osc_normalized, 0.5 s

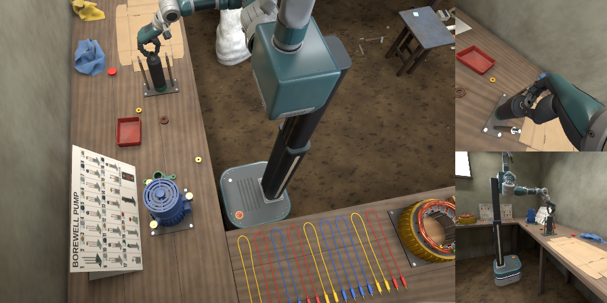R 409 -453 1039, 0 0 -100, 100 -10 0, 16, tips 15 30 124, 24 62 125, 7 60 125, -10 43 56, -22 42 51. Base. Camera 344 518 2036, -13 -41 -90, -97 23 3

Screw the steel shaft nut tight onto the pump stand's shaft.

[0.016, 0.003, 0.013, 0.000, 0.000, 0.000, 0.97, 0.000, 0.000, 0.000, 0.000, 0.000, 0.000, 0.000, 0.000, 0.000, 0.000, 0.000, 0.000, 0.000, 0.000, 0.000, 0.000, 0.000, 0.000]
